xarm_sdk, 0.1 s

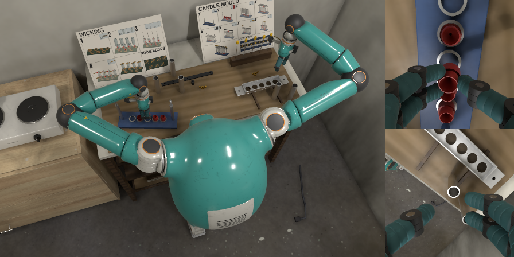R 332 -404 1123, 1 0 -100, 69 -72 1, 31, tips 0 -25 145, 12 23 147, -12 23 147. L 365 215 943, 0 0 -100, 96 -29 0, 11, tips 0 15 145, 12 -13 146, -12 -13 147. Base. Camera -428 188 2193, 46 -11 -88, -27 -96 -2
right.set_servo_cartesian([332.0, -403.5, 1123.5, 179.7, -0.4, 43.6])
right.set_gripper_position(208)
right.move_thumb(0.0, -24.5, 145.3)
right.move_index(11.5, 23.3, 147.2)
right.move_middle(-11.5, 23.5, 146.9)
left.set_servo_cartesian([364.7, 215.4, 942.7, 179.9, 0.0, 73.4])
left.set_gripper_position(75)
left.move_thumb(0.0, 15.4, 144.9)
left.move_index(11.5, -12.7, 146.5)
left.move_middle(-11.5, -13.2, 147.0)
base.move(0.0, 0.0, 0.0)

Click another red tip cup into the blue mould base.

right.set_servo_cartesian([332.3, -403.4, 1123.2, 179.7, -0.4, 43.6])
right.set_gripper_position(211)
right.move_thumb(0.0, -24.6, 145.3)
right.move_index(11.5, 23.5, 147.1)
right.move_middle(-11.5, 24.1, 146.8)
left.set_servo_cartesian([365.9, 217.1, 938.8, 180.9, 0.6, 73.4])
left.set_gripper_position(0)
left.move_thumb(0.0, 5.1, 140.8)
left.move_index(11.5, -4.6, 143.4)
left.move_middle(-11.5, -1.6, 142.4)
base.move(-0.1, 0.0, 0.0)
